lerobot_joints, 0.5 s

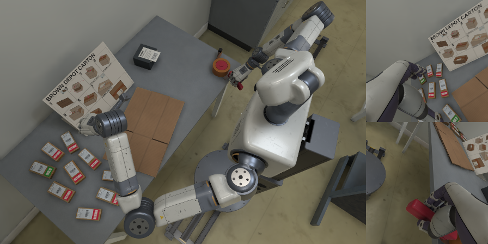R joints 59 108 -124 114 164 -19 -133, 189 -435 29, 4 -3 -100, 57 82 0, 17, tips 16 27 124, 21 58 125, 5 58 125, -12 57 122, -28 57 109. L joints 73 43 -42 104 55 -102 41, 591 239 416, 0 0 -100, -100 0 0, 96, tips 15 12 123, 21 -106 124, 4 -106 125, -13 -107 122, -28 -104 102. Torso joints 753. Base. Camera 212 418 1227, 13 -37 -92, -92 -40 3
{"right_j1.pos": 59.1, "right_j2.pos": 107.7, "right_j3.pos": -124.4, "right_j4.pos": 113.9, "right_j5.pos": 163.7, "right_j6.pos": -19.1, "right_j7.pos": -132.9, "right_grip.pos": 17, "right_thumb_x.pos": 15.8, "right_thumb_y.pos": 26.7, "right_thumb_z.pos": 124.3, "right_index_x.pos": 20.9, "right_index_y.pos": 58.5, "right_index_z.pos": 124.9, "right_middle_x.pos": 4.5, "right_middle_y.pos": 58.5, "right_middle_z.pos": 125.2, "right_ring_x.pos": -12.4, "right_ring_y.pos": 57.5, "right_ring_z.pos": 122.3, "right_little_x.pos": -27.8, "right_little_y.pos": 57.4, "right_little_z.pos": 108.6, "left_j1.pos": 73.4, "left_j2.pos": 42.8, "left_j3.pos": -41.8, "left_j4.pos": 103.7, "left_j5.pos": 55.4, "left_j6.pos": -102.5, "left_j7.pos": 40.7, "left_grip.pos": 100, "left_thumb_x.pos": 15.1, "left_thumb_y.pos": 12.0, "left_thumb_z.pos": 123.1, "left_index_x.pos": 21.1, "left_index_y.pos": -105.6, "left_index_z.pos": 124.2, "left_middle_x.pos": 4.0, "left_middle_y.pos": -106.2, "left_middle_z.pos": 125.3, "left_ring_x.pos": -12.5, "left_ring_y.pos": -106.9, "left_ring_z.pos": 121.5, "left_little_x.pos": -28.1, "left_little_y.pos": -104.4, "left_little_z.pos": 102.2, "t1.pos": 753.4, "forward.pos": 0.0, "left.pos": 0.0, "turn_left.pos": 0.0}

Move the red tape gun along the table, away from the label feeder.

{"right_j1.pos": 65.7, "right_j2.pos": 111.6, "right_j3.pos": -132.6, "right_j4.pos": 116.5, "right_j5.pos": 161.3, "right_j6.pos": -17.0, "right_j7.pos": -132.8, "right_grip.pos": 2, "right_thumb_x.pos": 14.4, "right_thumb_y.pos": 47.7, "right_thumb_z.pos": 117.9, "right_index_x.pos": 19.9, "right_index_y.pos": 46.5, "right_index_z.pos": 120.9, "right_middle_x.pos": 4.7, "right_middle_y.pos": 53.4, "right_middle_z.pos": 123.0, "right_ring_x.pos": -12.6, "right_ring_y.pos": 53.1, "right_ring_z.pos": 120.6, "right_little_x.pos": -27.6, "right_little_y.pos": 56.9, "right_little_z.pos": 108.5, "left_j1.pos": 73.4, "left_j2.pos": 42.9, "left_j3.pos": -41.8, "left_j4.pos": 103.8, "left_j5.pos": 55.4, "left_j6.pos": -102.4, "left_j7.pos": 40.7, "left_grip.pos": 100, "left_thumb_x.pos": 15.0, "left_thumb_y.pos": 12.0, "left_thumb_z.pos": 123.1, "left_index_x.pos": 21.1, "left_index_y.pos": -105.6, "left_index_z.pos": 124.2, "left_middle_x.pos": 4.0, "left_middle_y.pos": -106.2, "left_middle_z.pos": 125.3, "left_ring_x.pos": -12.6, "left_ring_y.pos": -106.9, "left_ring_z.pos": 121.5, "left_little_x.pos": -28.2, "left_little_y.pos": -104.4, "left_little_z.pos": 102.2, "t1.pos": 754.2, "forward.pos": -0.1, "left.pos": -0.2, "turn_left.pos": 0.0}
